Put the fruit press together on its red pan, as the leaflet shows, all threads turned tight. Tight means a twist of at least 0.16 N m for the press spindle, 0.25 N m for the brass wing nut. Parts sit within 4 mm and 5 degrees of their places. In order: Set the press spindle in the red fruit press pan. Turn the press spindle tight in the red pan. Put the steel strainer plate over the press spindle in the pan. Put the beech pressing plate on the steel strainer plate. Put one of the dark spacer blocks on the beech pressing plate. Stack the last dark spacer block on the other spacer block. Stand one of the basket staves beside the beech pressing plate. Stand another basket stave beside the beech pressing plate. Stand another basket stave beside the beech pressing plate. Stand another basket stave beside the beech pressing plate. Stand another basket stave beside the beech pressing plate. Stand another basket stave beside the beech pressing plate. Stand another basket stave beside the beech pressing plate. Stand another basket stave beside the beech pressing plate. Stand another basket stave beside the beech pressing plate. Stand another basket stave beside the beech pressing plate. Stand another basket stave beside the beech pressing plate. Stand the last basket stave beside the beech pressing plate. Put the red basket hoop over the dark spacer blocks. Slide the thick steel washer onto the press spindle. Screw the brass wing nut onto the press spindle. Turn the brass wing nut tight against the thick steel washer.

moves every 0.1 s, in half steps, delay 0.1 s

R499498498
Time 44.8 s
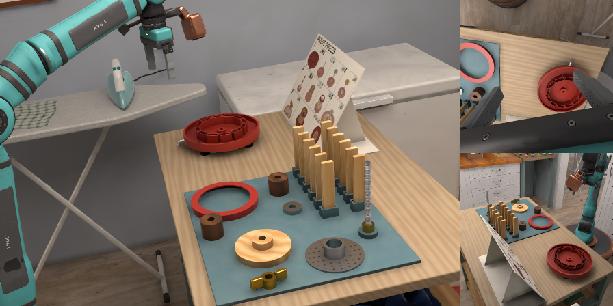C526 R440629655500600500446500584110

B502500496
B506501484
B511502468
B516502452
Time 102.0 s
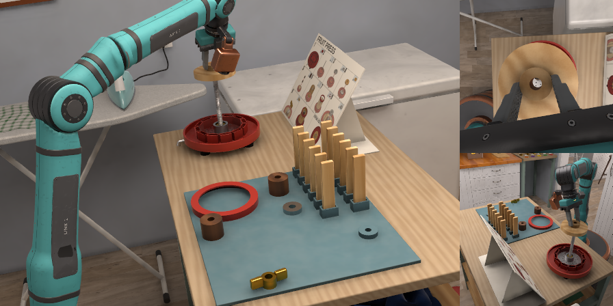C526 R474641700484592537592500539046

hold
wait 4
R498496494
hold
hold
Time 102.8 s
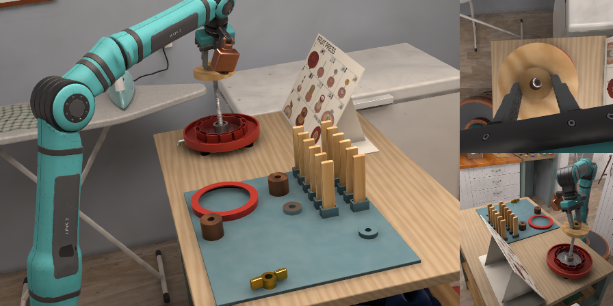C526 R474641702484592537592500539046

R498494496
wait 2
R498504496
R498512496
R498520496
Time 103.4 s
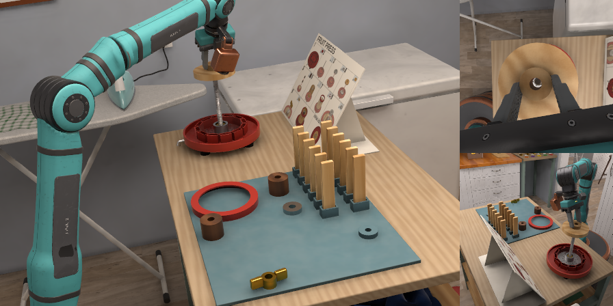C526 R474641701484592537592500539046

R497524499
R497536499
R497554499
R498574496
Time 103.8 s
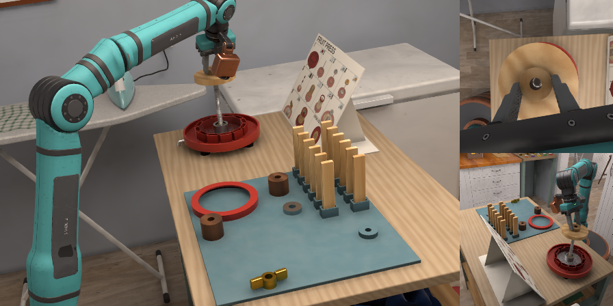C526 R474645701484591537592500539046

R498588496
R498596496
R498598496
R498600496
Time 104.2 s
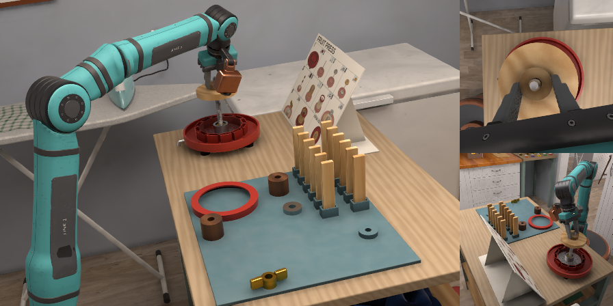C526 R474659701484591537592500539046

R498596496
R498586496
R498570496
R497550497
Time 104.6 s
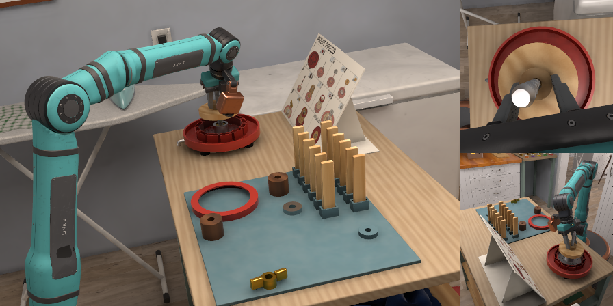C526 R474675701484591537592500539046

R497532497
R497516499
R499504498
hold
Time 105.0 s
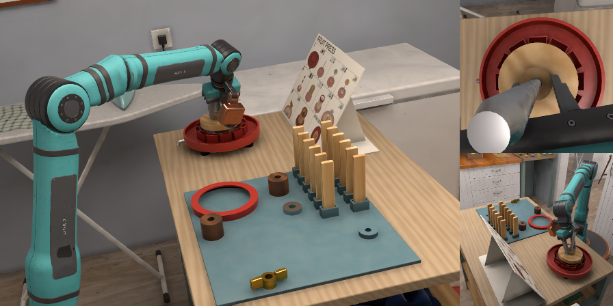C526 R474682701484591537592500539046

hold
hold
R498496496500500500518
hold
hold
R497496499
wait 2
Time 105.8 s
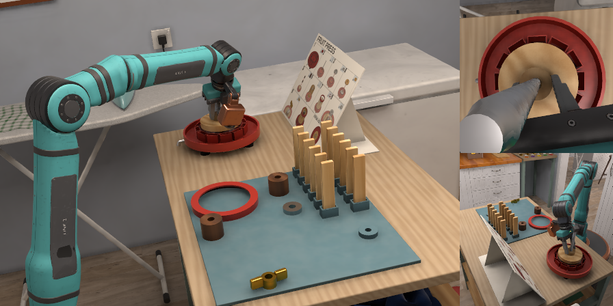C526 R474683701484592537592500539046

hold
hold
R498488496
R498470496
R504450483
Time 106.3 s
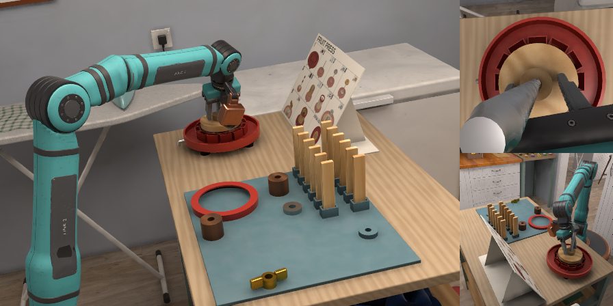C526 R474683701484592537592500539064

R513440464
R528442432500504500500
R541452398500510500500
R553470369500522500500
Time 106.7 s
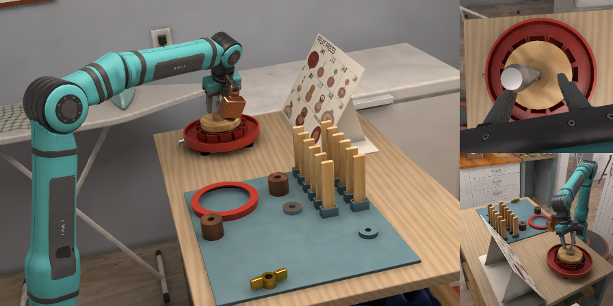C526 R476675697484592537592500539064

R558494351500536500500
R560516344500546500503
R561528342500552500500
R562530339500552500500
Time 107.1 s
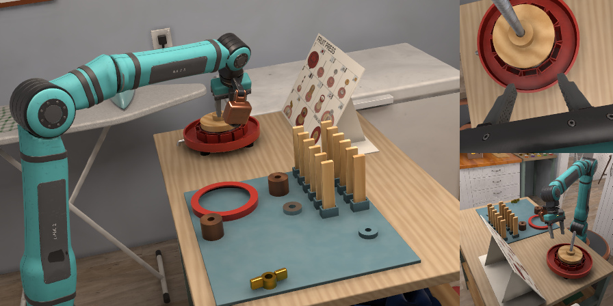C526 R485673675490591539597500523067

R562532339499554498500
R563532336499554498500
R563532336499554498500
R563532336497554499500
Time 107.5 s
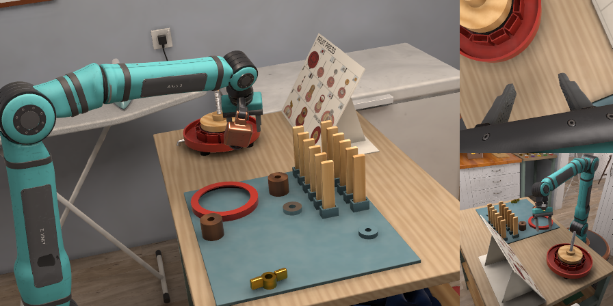C526 R495678650502591541600500494067

R563532336497552499500
R559532342498552501503
R556530350500550500500
R547526371500544500500
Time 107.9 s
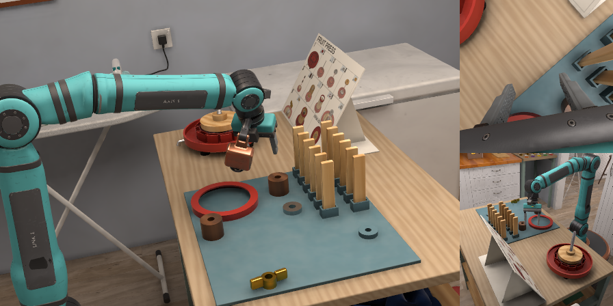C526 R504682627512591539595500469069

R536520400497536499500
R525512435497524499500
R514506466
hold
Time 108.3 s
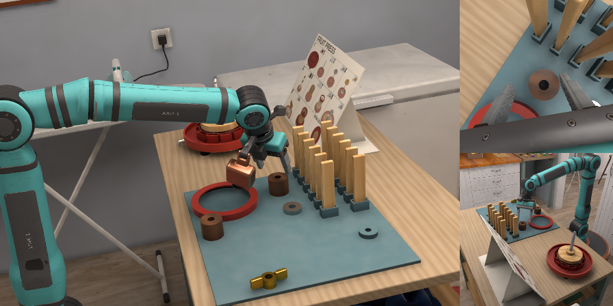C526 R512687606521591535585501447070

hold
hold
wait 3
R496498502
hold
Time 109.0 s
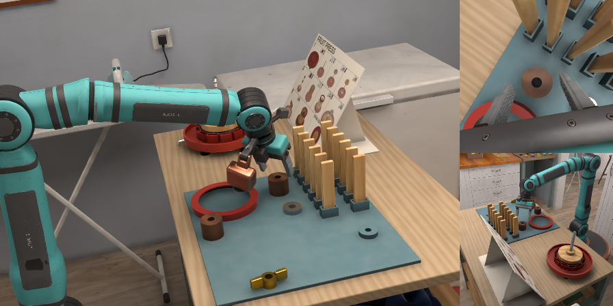C526 R513687605522591534584500445070

hold
hold
hold
R500514500500500500497
R499532498
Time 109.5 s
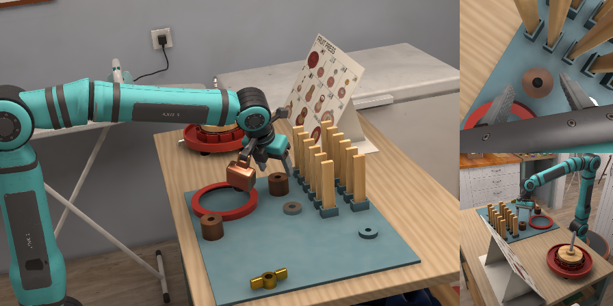C526 R513687605522591534584500445070

R497546499
R497548499
R497532499
R497518499500500500460
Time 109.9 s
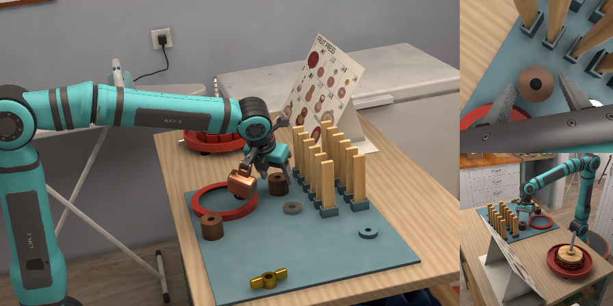C526 R513694605522591534584500445067

R497504499500500500460
R497500499500500500460
R500500500500500500490
R498496501500500500490
R498484505500500500490
R493466514
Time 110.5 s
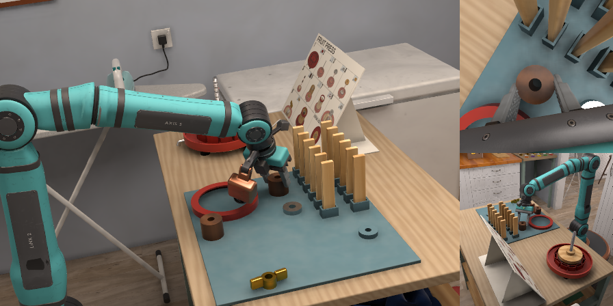C526 R513696605522591534584500445049

R483440538500490500500
R471424565500480500500
R462414594500466500500
R453412615502458499500
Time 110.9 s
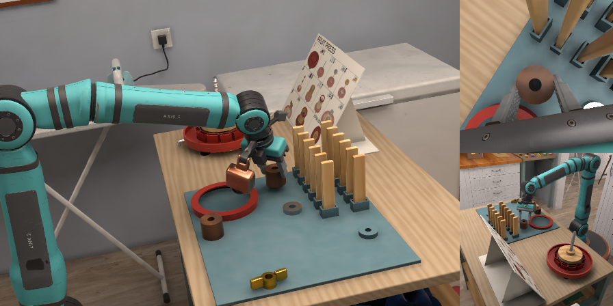C526 R511689610521592535586500448049

R447410627502454499500
R445412632502452499500
R443414633502452499500
R444416635502452499500
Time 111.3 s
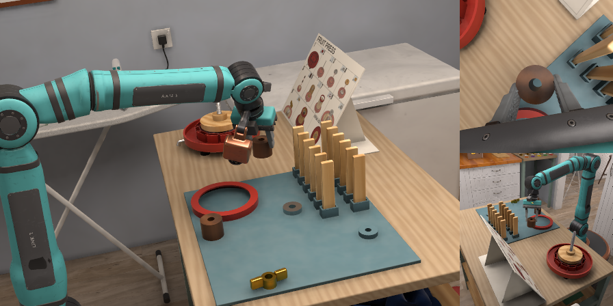C526 R503675629512592538595500470049

R444416635503454501500
R444416635503454501500
R443416633501454502500
R443416633502452499500
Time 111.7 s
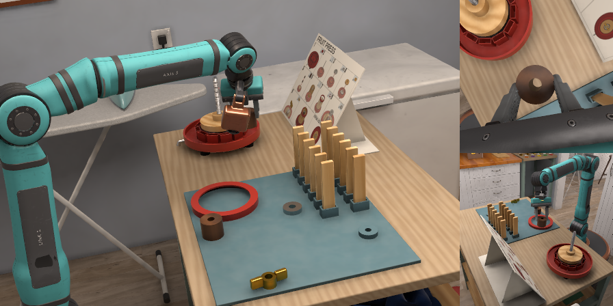C526 R495662650502592540600500495049

R443416633502452499500
R443418633503452501500
R442424635501450502500
R442434635501450502500
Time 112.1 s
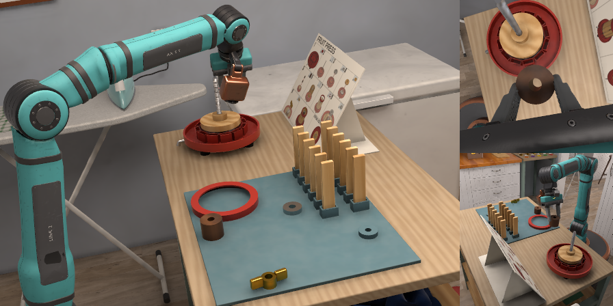C526 R486649672492592539598499521049

R444448630503450501500
R449464620503454501500
R460484591503466501500
R473498564
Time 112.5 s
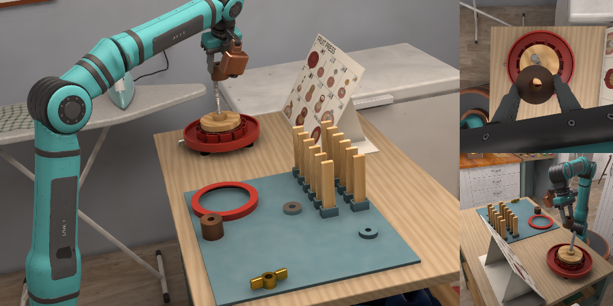C526 R477640693481592535588500547049

R484502533
R490500513
hold
hold
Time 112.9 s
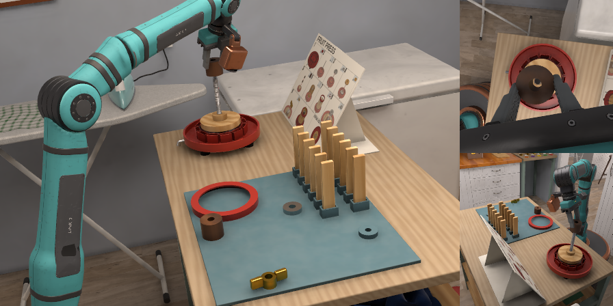C526 R474640701478591534584500554049

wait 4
R498496496
hold
hold
R498504496
R498512496
R498520496
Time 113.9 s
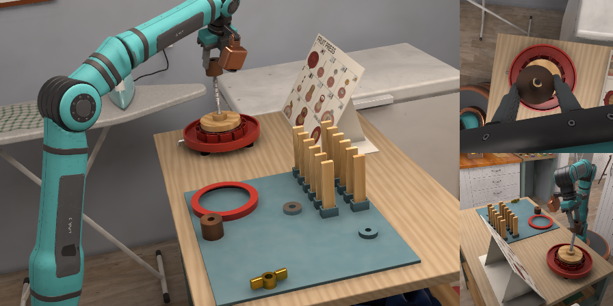C526 R474641701478591534584500554049

R497524497
R497536497
R497552497
R498572496
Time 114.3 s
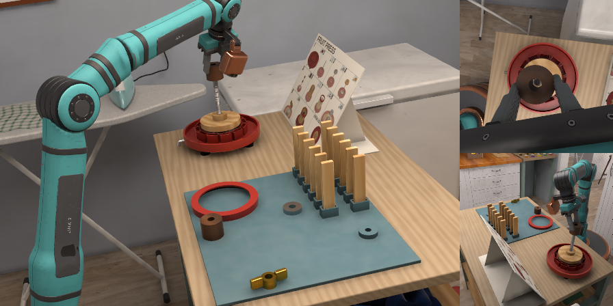C526 R474645701478591534584500554049

R498586496
R498594496
R497596499
R497586499
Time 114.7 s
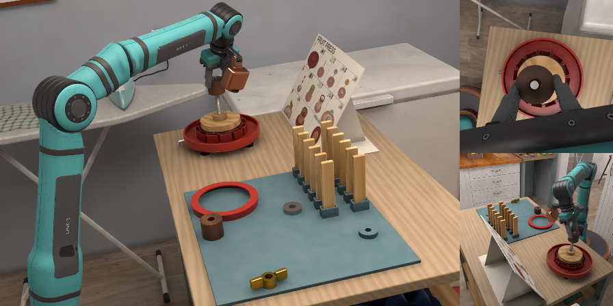C526 R474656701478591535584500554049

R499572498
R498550496
R498532496
R498516496
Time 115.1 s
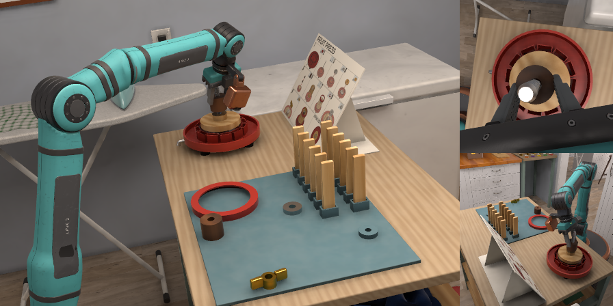C526 R474671701478591534584500554049

hold
hold
hold
hold
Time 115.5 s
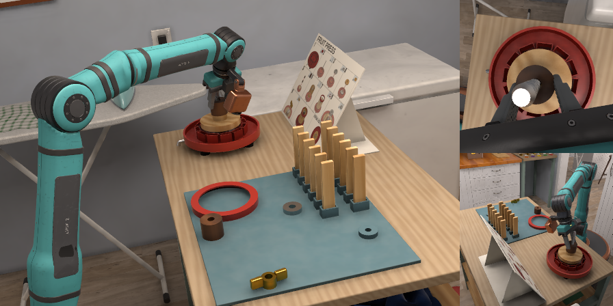C526 R474673701478591534584500554049

R497496499500498500521
hold
hold
hold
R499488494
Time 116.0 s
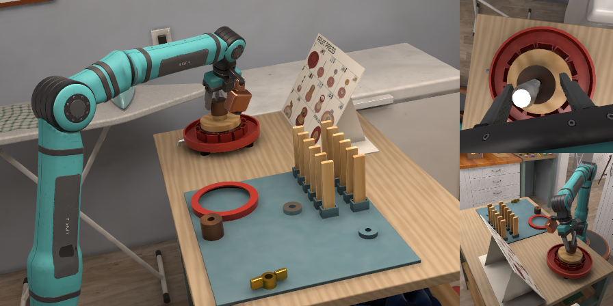C526 R474673701478591534584500554070

R504474490
R513458470
R529448446
R536454415
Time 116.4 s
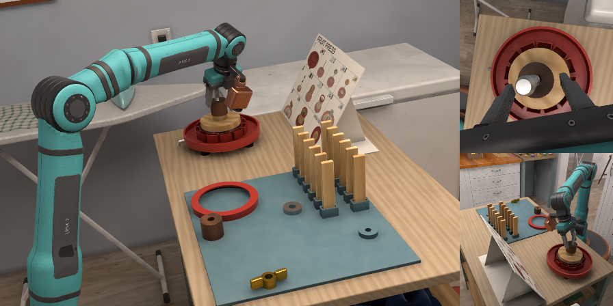C526 R475670699478591534584500555070

R533468388
R517488367500498500500
R501506350500496500500
R491518341
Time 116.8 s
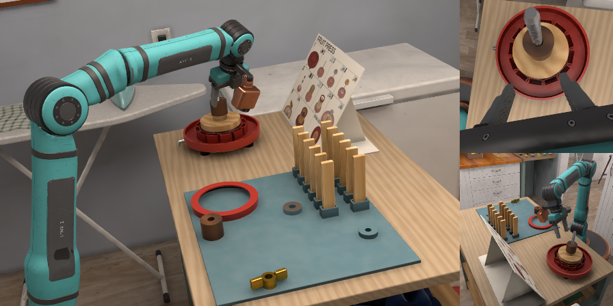C526 R480665682478591534584500555070

R486526334499494498500
R483528333
R483530331497494499500
R483528331498494501500
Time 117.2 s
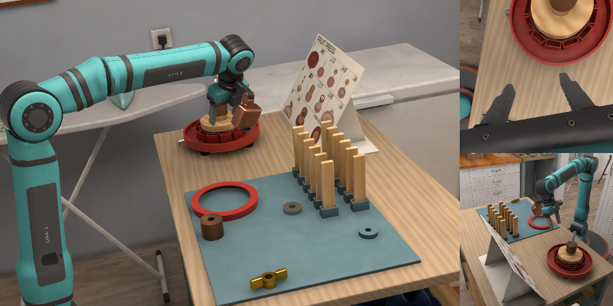C526 R478669656477591534582499557070

R483528331498494501500
R483528331500494500500
R482528330497494499500
R483528331497494499500
